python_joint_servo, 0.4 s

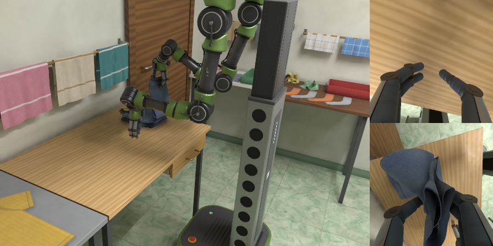R joints -19 9 115 -17 -88 -158, 532 -104 1047, -1 -1 -100, -99 15 1, 10, tips 0 -13 143, 12 14 145, -12 14 145. L joints 10 -1 99 40 -94 98, 468 216 882, 0 0 -100, 23 -97 0, 30, tips 0 24 146, 12 -23 147, -12 -23 146. Torso joints 731. Base. Camera -423 1458 1631, 41 -82 -41, -89 -46 5
right.servo_j([-0.326, 0.163, 2.009, -0.304, -1.539, -2.754])
right.gripper.move(0.010)
right.move_thumb(0.000, -0.013, 0.143)
right.move_index(0.012, 0.014, 0.145)
right.move_middle(-0.012, 0.014, 0.145)
left.servo_j([0.169, -0.016, 1.723, 0.696, -1.637, 1.704])
left.gripper.move(0.030)
left.move_thumb(0.000, 0.024, 0.146)
left.move_index(0.012, -0.023, 0.147)
left.move_middle(-0.012, -0.023, 0.146)
torso.move(0.731)
base.move(0.000, 0.000, 0.000)

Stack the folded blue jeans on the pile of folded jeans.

right.servo_j([-0.280, 0.225, 1.860, -0.218, -1.458, -2.828])
right.gripper.move(0.000)
right.move_thumb(0.000, 0.008, 0.132)
right.move_index(0.012, -0.004, 0.137)
right.move_middle(-0.012, -0.003, 0.138)
left.gripper.move(0.031)
left.move_middle(-0.012, -0.023, 0.147)
